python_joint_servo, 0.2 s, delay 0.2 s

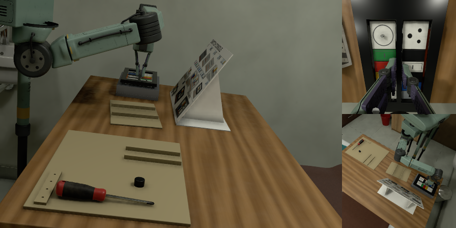R joints -27 110 -90 86 -70 92 6, 401 529 83, 1 0 -100, -96 -29 -1, 10. Torso joints 584. Base. Camera 939 -1144 454, -21 93 -29, 95 26 14
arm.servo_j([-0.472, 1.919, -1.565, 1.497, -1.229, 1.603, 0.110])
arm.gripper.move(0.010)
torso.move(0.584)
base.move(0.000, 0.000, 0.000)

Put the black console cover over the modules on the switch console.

arm.servo_j([-0.471, 1.914, -1.569, 1.502, -1.233, 1.596, 0.112])
arm.gripper.move(0.000)
